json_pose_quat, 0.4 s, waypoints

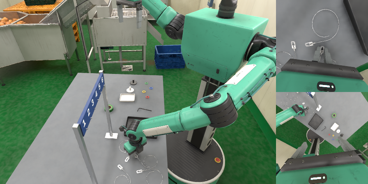R 425 -267 621, 0 0 -100, 0 -100 0, 110. L 604 -58 17, -1 -5 -100, -99 10 1, 13. Camera 963 351 864, -54 -57 -62, -72 69 -1
{"right": {"position": [0.425, -0.267, 0.621], "rotation": [0.001, -1.000, 0.000, 0.001], "gripper": 0.110}, "left": {"position": [0.604, -0.058, 0.017], "rotation": [0.020, 0.671, -0.741, 0.013], "gripper": 0.013}}

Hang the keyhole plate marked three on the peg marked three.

{"right": {"position": [0.426, -0.266, 0.621]}, "left": {"position": [0.621, -0.060, 0.160], "rotation": [0.103, 0.714, -0.663, 0.202], "gripper": 0.000}}
